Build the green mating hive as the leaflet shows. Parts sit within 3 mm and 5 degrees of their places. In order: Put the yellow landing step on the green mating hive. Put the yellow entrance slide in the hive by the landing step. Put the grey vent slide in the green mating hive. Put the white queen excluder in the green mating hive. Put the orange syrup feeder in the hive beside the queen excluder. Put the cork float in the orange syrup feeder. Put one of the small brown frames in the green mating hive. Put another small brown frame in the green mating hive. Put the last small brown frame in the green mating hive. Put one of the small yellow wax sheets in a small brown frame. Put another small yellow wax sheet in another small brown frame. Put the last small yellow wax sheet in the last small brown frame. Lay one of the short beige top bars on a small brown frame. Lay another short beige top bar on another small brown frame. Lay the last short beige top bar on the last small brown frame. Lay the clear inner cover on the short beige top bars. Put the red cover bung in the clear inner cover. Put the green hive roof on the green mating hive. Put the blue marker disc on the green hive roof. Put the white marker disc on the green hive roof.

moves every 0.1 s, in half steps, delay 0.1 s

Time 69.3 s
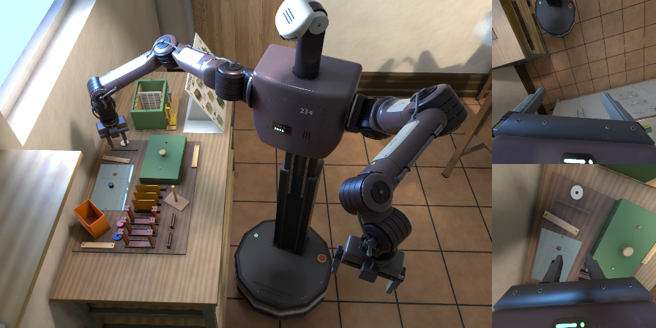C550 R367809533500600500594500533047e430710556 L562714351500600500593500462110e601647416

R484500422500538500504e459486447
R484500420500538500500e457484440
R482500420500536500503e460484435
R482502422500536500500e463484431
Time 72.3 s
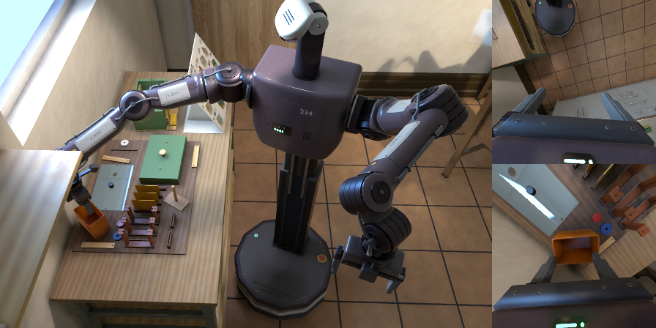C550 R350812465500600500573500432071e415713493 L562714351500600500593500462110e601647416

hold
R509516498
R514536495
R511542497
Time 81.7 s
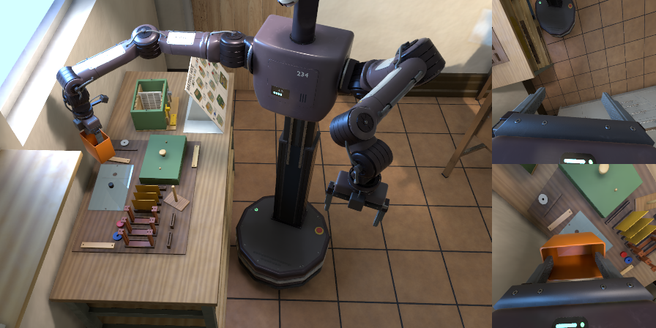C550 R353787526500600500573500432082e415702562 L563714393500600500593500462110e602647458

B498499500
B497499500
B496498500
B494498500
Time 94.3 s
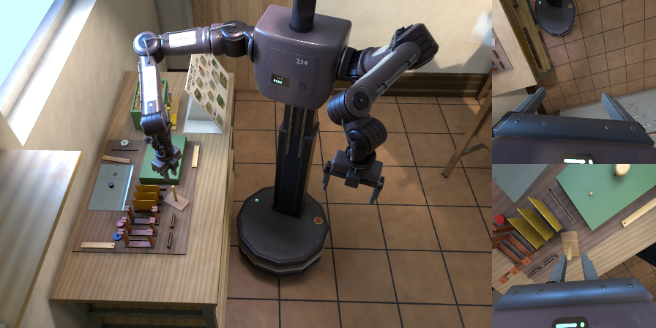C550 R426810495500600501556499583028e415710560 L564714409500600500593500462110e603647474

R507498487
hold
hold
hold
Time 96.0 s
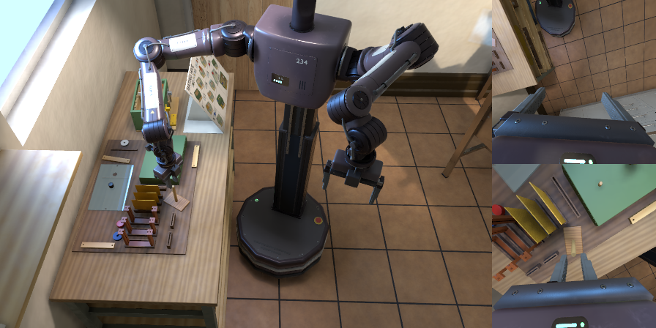C550 R427817492500600500554500584025e416712556 L563714409500600500593500462110e603647474

R502534500
R502526500
R501514502500502502500
R503504503
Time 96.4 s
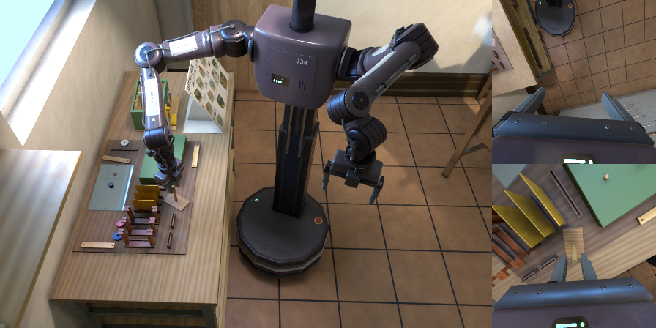C550 R427823492500600500554500584025e416714555 L563714409500600500593500462110e603647474

hold
R503498503500500500484
hold
hold
hold
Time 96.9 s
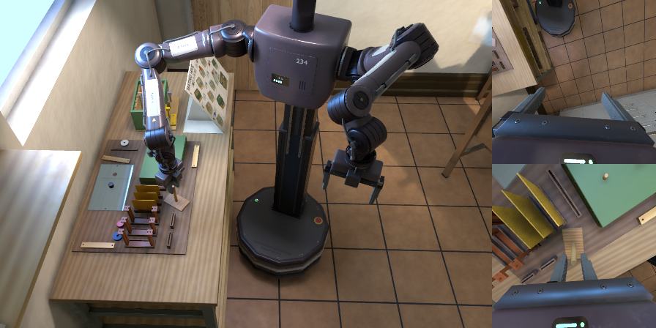C550 R427823492500600500555500584020e416715555 L563714409500600500593500462110e603647474

hold
hold
hold
R502498500500500500497
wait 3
R501474502
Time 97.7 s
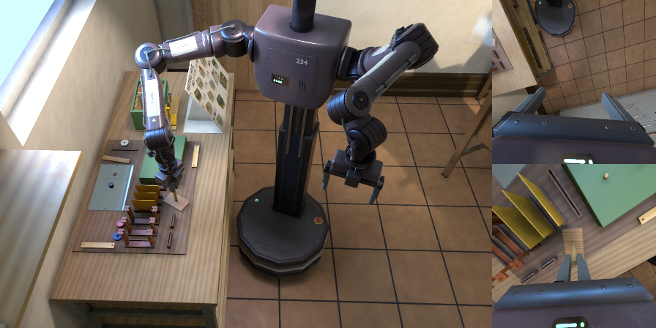C550 R427823492500600500555500584011e416715554 L563714409500600500593500462110e603647474

R501448502
R502420500
R503404503e494464517
R500394508e494462523
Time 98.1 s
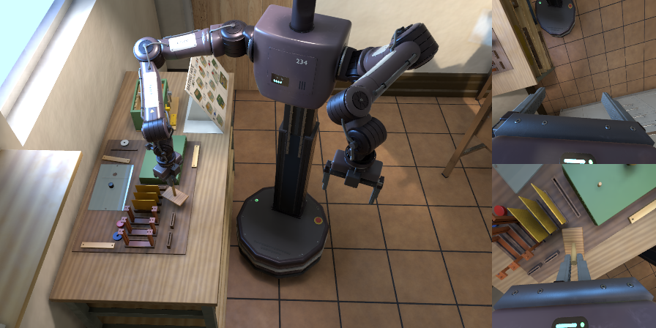C550 R427810492500600500555500584011e416711558 L563714409500600500593500462110e603647474

R497400522500498500500e496470534
R487432554500492500500e497478557
R477468587500488500500
R472486606500488500500
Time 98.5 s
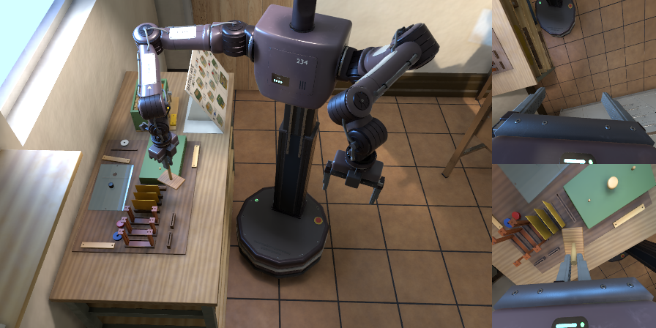C550 R424792502500600499551501586011e415704574 L564714409500600500593500462110e603647474

R471492610502488500500
R472494608502486500500
R473492604500486500500
R473492603500488500500
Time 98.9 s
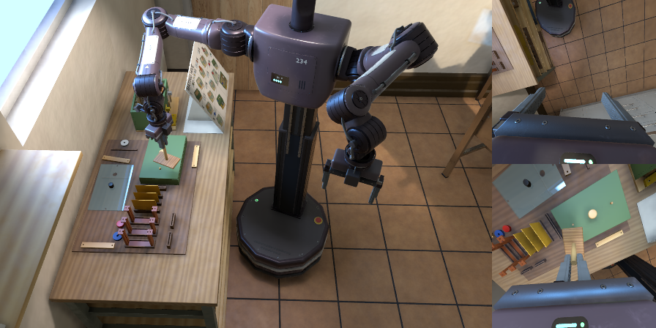C550 R417791526500600500542501591011e421703597 L563714409500600500593500462110e603647474

R473494604500488500500
R472494606500488500500e550470576 Le493502496
R474492607500488500500e552450564
R472492606502486500500e551440553
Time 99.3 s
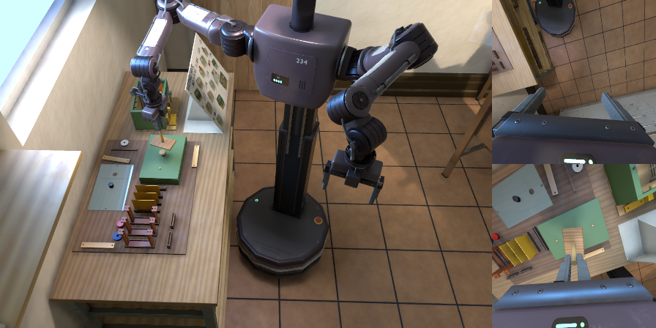C550 R411790546500600499535501594011e430700612 L563714409500600500593500462110e602647474

R471492604502486500500e549450543
R471492604500488500500
R473492604500488500500
R472492606500488500500
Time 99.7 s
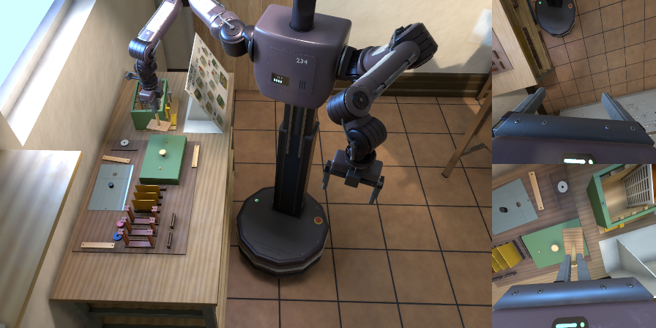C550 R404788572500600500524500597011e445687625 L563714409500600500593500462110e602647474

R472492606500486500500e541480524
R473492604500486502500e537484519
R475494605501486502500e530484513
R472496606502488500500
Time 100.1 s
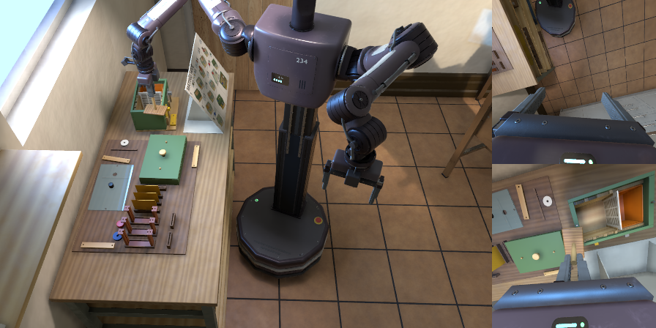C550 R397787595500600500514500599011e454683630 L563714409500600500593500462110e602647474

R472498606500488500500
R473500604500488500500
R473498604500488500500
R475498597500488502500e491502496
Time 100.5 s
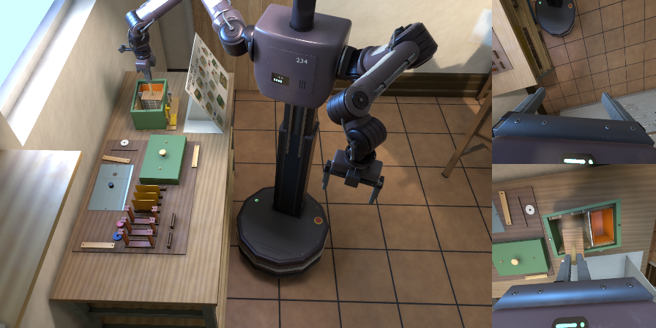C550 R390787618500600500505500600011e454680629 L563714409500600500593500462110e602647474

R476500589501490502500e487506495
R483500572502492500500e483506492
R487498554500492500500
R493498537
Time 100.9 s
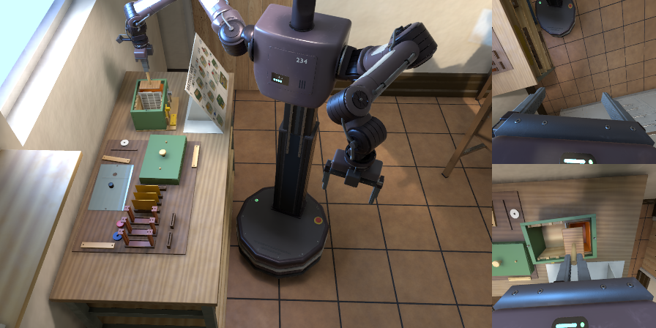C550 R385787634500600500498500600011e452681628 L563714409500600500593500462110e602647474

R496498524502498500500
hold
hold
hold
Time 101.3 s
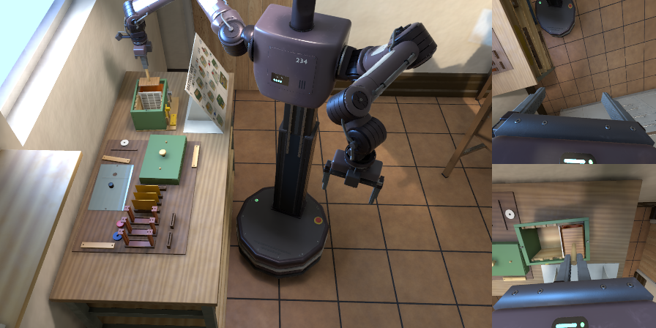C550 R385787637500600500497500600011e451681627 L563714409500600500593500462110e602647474

hold
R503514503
R503530503
R504536501
R504534501498498500500
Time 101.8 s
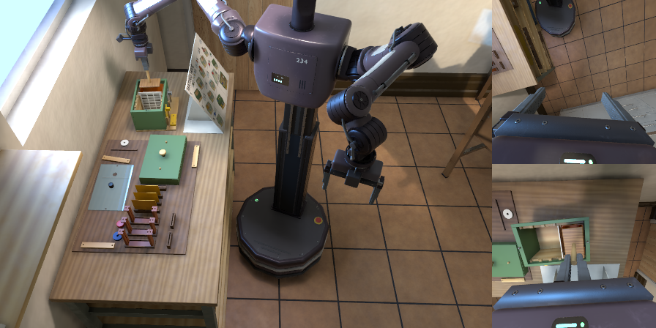C550 R385792637500600501497499600011e449684627 L563714409500600500593500462110e602647474

R504532501
R502532500
R504542501
R504552501
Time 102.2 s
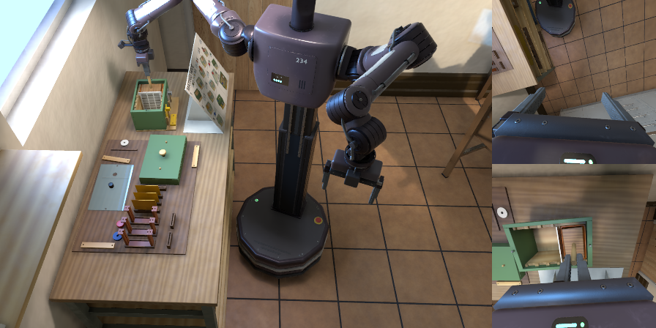C550 R385800637500600500496500600011e447688627 L563714409500600500593500462110e602647474

R502562500
R501566502e481546493
R502562500
R502550500
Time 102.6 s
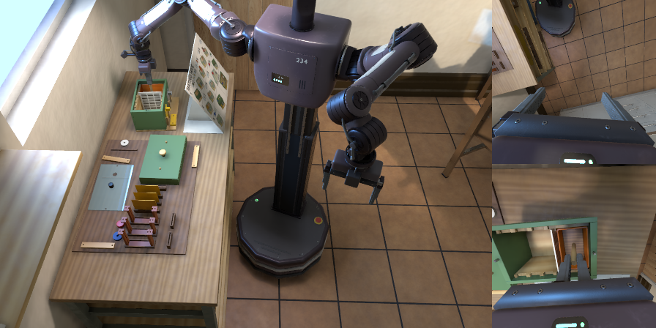C550 R385814637501600499496501600011e443698625 L563714409500600500593500462110e602647474

R504534501
R504520501
R504508501
hold
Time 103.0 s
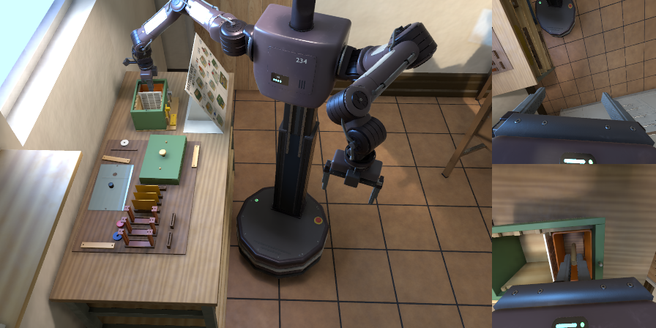C550 R385821637500600500496500600011e441701624 L563714409500600500593500462110e602647474

hold
hold
R502498500500500500511
hold
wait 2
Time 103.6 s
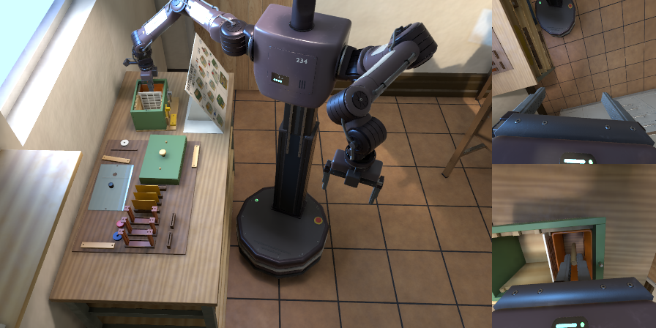C550 R385821637500600500496500600011e441701624 L563714409500600500593500462110e602647474

hold
hold
hold
hold
R502478500
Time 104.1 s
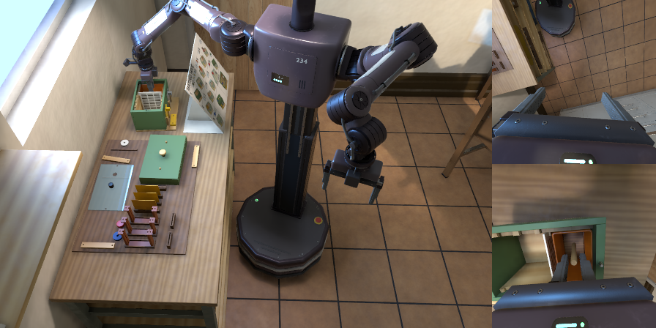C550 R385821637500600500496500600022e441701624 L563714409500600500593500462110e602647474

R502452499
R504430491
R508422477500504500503
R508446450500514500500e520476511
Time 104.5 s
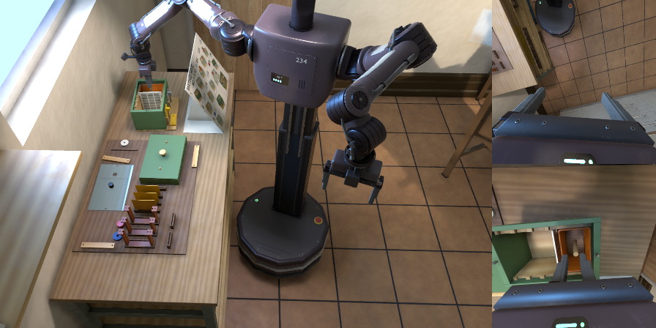C550 R385808634500600500497500600022e445692626 L563714409500600500593500462110e602647474

R510480426500524500505
R508500407498530500500
R508504399498530500500
R509504393500530500500
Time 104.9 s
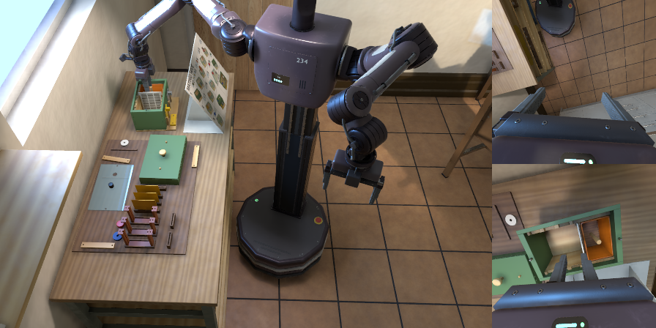C550 R387806615500600500517500599027e446692627 L563714409500600500593500462110e602647474

R511504394500530500504e483524492
R513502396500530500500e480530489
R513502396500530500503
R511502396500530500500
